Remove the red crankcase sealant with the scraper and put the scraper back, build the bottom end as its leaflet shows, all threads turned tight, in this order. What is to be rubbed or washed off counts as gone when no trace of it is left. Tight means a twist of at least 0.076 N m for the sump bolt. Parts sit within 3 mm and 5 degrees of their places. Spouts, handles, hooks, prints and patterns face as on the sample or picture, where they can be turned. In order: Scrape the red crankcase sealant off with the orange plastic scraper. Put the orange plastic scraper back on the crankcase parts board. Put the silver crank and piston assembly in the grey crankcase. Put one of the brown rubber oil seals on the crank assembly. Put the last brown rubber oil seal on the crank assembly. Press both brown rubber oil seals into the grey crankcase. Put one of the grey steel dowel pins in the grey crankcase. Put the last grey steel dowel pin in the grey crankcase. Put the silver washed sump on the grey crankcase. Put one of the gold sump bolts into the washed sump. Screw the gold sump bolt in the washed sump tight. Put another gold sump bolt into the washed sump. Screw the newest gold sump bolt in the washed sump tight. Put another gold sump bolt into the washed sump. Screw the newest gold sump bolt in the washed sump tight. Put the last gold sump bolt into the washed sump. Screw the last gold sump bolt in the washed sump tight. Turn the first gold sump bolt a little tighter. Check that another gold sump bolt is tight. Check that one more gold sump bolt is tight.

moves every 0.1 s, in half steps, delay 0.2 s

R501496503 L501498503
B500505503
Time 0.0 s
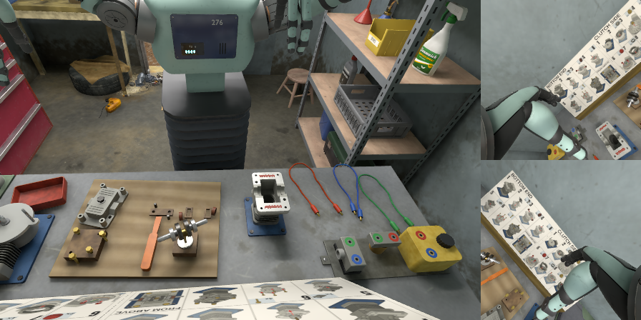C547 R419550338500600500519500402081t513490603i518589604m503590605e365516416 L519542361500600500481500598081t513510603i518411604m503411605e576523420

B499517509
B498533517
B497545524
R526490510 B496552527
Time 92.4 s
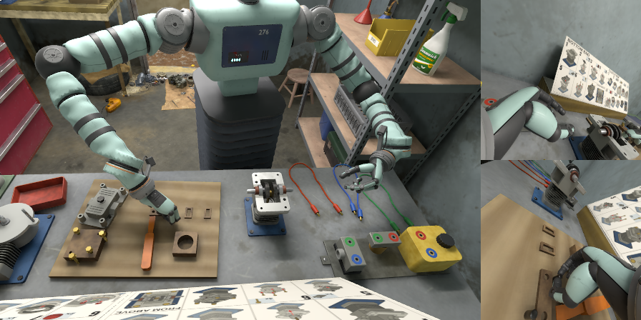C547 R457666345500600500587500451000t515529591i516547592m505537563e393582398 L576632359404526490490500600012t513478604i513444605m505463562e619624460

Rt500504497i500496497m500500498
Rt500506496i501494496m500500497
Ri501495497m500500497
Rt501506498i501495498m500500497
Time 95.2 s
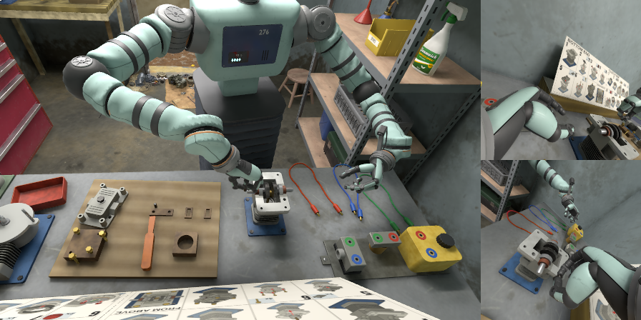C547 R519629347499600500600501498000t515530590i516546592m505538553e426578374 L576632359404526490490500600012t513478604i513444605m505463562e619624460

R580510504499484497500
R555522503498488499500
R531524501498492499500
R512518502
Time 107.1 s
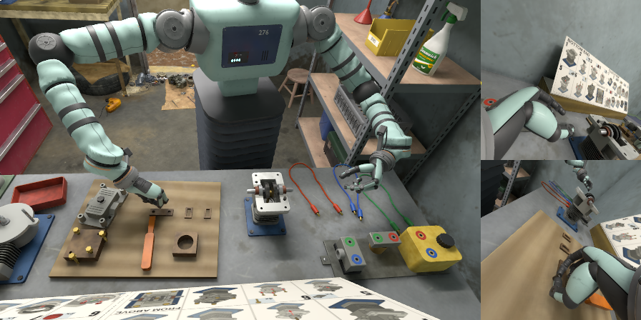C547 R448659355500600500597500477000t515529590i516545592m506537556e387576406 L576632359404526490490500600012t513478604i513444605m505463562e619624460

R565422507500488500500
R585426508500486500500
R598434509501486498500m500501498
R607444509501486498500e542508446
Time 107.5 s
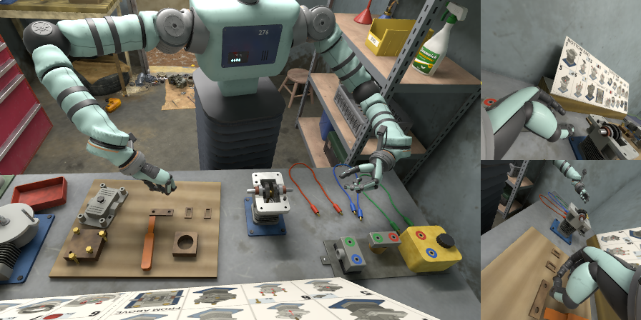C547 R459645356500600500599500485000t515529590i516545592m506537554e389571402 L576632359404526490490500600012t513478604i513444605m505463562e619624460

R613454511500486500500
R618460511500488500500
R618468511501488498500
R616474510501486498500
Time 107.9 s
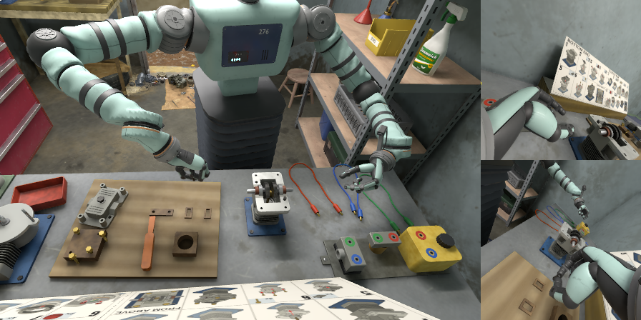C547 R483634357499600500600501495000t515529590i516545592m506538553e400573390 L576632359404526491490500600012t513478604i513444605m505463562e618623460

R611488510498486499500
R603500509498488499500
R577512509498490499500
R551520508498494499500
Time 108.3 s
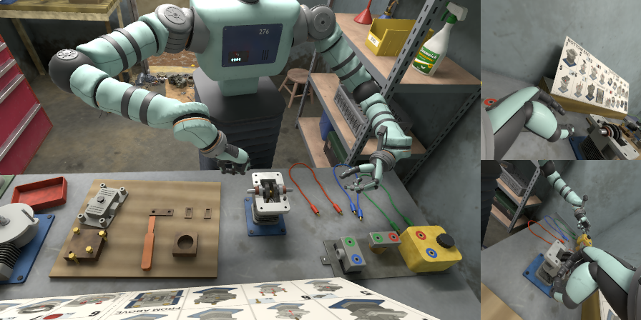C547 R511631359499600500600501507000t515529590i516545592m506538552e418578377 L576632359404526490490500600012t513478604i513444605m505463562e618623460

R525520505499496497500
R508514502
R499508502
hold
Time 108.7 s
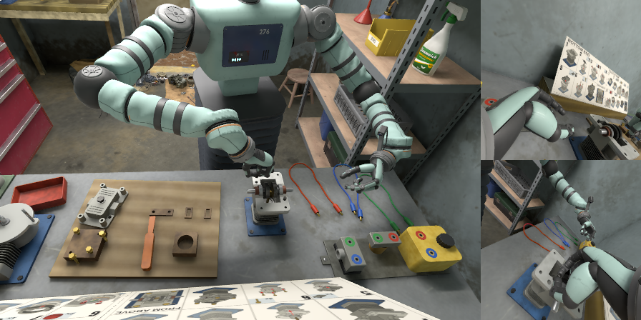C547 R518635360500600500599500510000t515529590i516545592m506538552e425582374 L576632359404526490490500600012t513478604i513444605m505463562e618623460

hold
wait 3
R497496501
hold
hold
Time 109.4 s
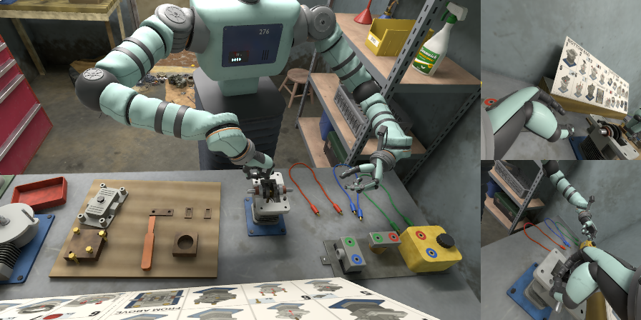C547 R518636360500600500599500510000t515529590i516545592m506538552e425582375 L576632359404526490490500600012t513478604i513444605m505463562e618623460

hold
R497500501502500497500
R497502501506500494500
R498506499507500492500
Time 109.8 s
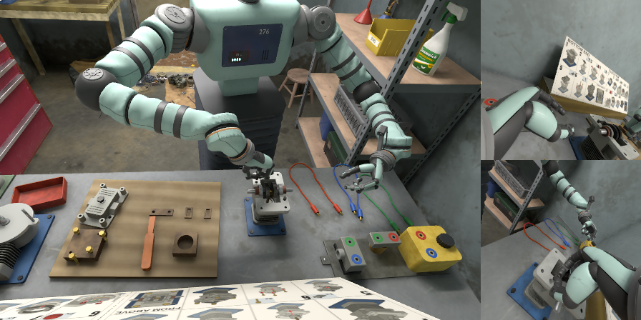C547 R518636360501600501599499510000t515529590i516545592m506538552e425583375 L576632359404526490490500600012t513478604i513444605m505463562e618623460

R498508499507500492500
R499508502e500506500
R501506503
R499504502
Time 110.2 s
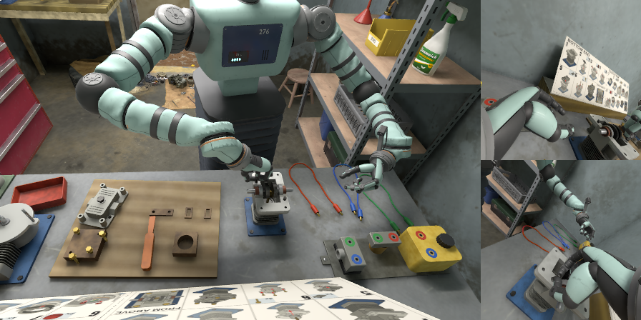C547 R518638360506600505599494510000t515529590i516545592m506538552e424585375 L576632359404526490490500600012t513478604i513444605m505463562e619624460

R499502502
hold
R498500503
hold
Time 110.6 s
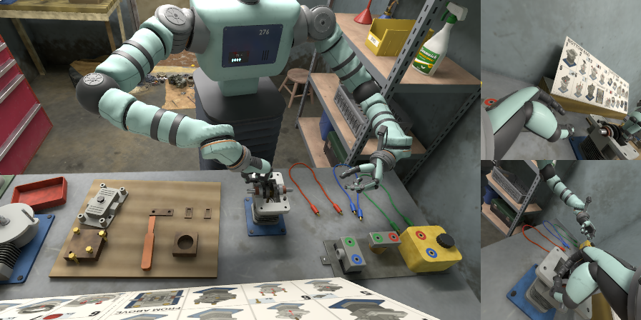C547 R518639360506600505599494510000t515529590i516545592m506538552e424586375 L576632359404526490490500600012t513478604i513444605m505463562e619624460

hold
R499498502t500505498i501496498
R499496502t500502499i500499499
Rt500499500i500501500
R499496502t500498500i500501500
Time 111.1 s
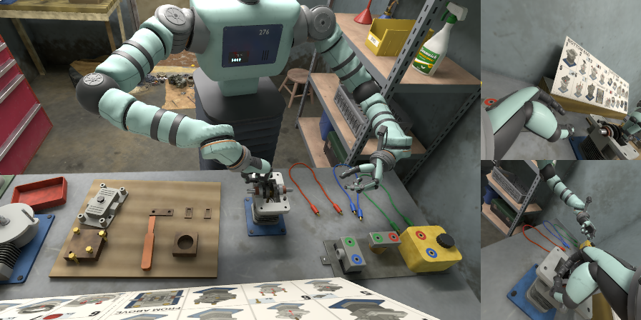C547 R518639360506600505599494510000t515529590i516545592m506538552e424586375 L576632359404526490490500600012t513478604i513444605m505463562e619624460

R499492502499500502500t500498500i500502500
R498488503496500503500t500497500i500502500
R498486503495500504500t500496500i499504500
R498484503494500506500t500498500i499504500m500500501
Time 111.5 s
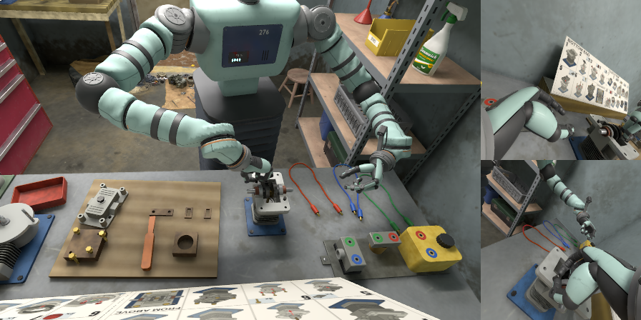C547 R518638360505600504599495510003t515527590i516548592m506538552e424584375 L576632359404526490490500600012t513478604i513444605m505463562e619624460

R498484503494500506500i499504500m500499505
R498486503497500505500t500501500
R498490503498500503500m500500505
Rm500500505
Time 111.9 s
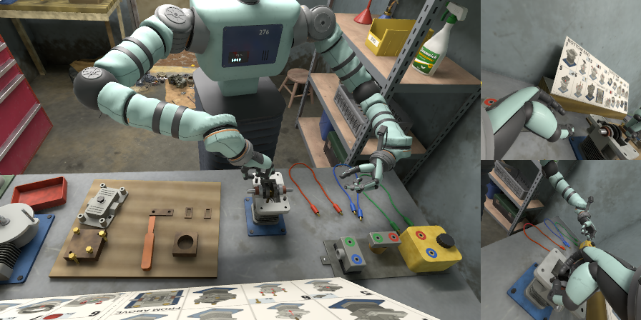C547 R517635360501600501599499510007t515525590i515552592m506537556e424581375 L576632359404526490490500600012t513478604i513444605m505463562e619624460

R499498502m500500505
Rt500502500i500497499
Rt500504501i501495500
Rt500504500i501495500
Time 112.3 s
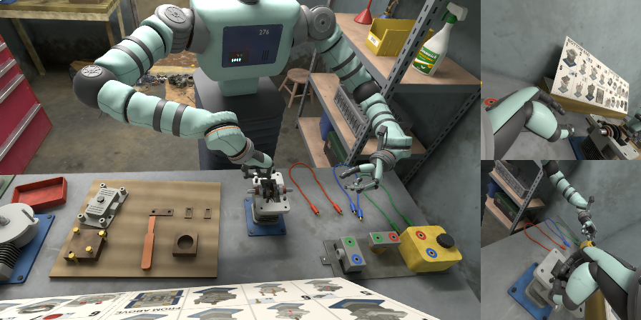C547 R517635360500600500599500510005t515526590i515551592m506537562e425581374 L576632359404526490490500600012t513478604i513444605m505463562e619624460

Rt500504500i501495500
Ri500495500
Rt500503500i500495500
Rt500503500
